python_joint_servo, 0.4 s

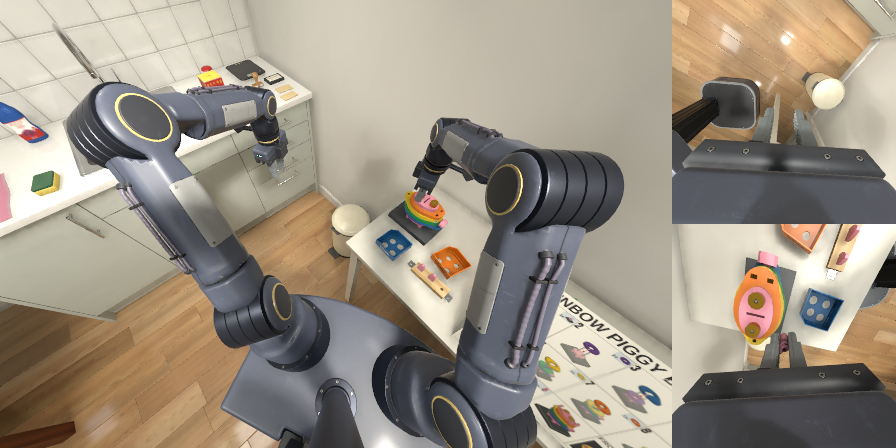R joints -34 51 -25 71 0 66 116, 555 -55 197, 0 -1 -100, -99 16 0, 12. L joints 33 25 21 86 -30 68 86, 469 401 219, 0 0 -100, 100 0 0, 29. Torso joints 590. Base. Camera 38 27 749, 49 19 -85, 37 -93 0
right.servo_j([-0.590, 0.898, -0.438, 1.247, -0.001, 1.150, 2.019])
right.gripper.move(0.012)
left.servo_j([0.585, 0.435, 0.361, 1.505, -0.530, 1.183, 1.504])
left.gripper.move(0.029)
torso.move(0.590)
base.move(0.000, 0.000, 0.000)

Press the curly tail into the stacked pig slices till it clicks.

right.servo_j([-0.506, 1.173, -0.476, 0.841, 0.102, 1.272, 2.303])
right.gripper.move(0.000)
left.servo_j([0.586, 0.433, 0.362, 1.507, -0.529, 1.183, 1.503])
